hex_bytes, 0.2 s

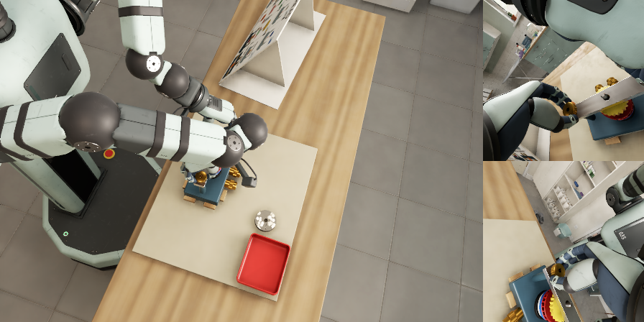R -49 805 344, -1 100 0, -100 -1 -8, 20, tips 12 22 104, 19 55 105, 5 55 105, -9 36 47. L -9 805 464, 0 100 -1, -100 0 -3, 20, tips 13 -22 104, 20 -54 105, 5 -54 105, -9 -36 47. Base. Camera 936, 5 90 43, 100 -5 0

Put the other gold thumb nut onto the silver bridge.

8017FB805800800800F13800800800800800800800800800800800800800800800800800800F12800800800800800800800800800800800800800800800
